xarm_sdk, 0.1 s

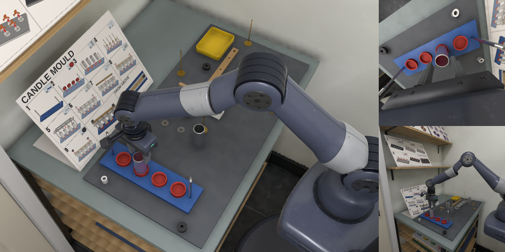R 578 248 121, 0 -1 -100, 100 -1 0, 45. Base. Camera 102 642 1166, 34 -44 -83, -79 -62 1
arm.set_servo_cartesian([578.5, 247.5, 121.4, -179.9, 0.4, 89.4])
arm.set_gripper_position(348)
base.move(0.0, 0.0, 0.0)

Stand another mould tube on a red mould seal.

arm.set_servo_cartesian([566.4, 217.9, 130.4, -180.2, 0.2, 86.9])
arm.set_gripper_position(402)
base.move(0.0, -0.1, 0.0)
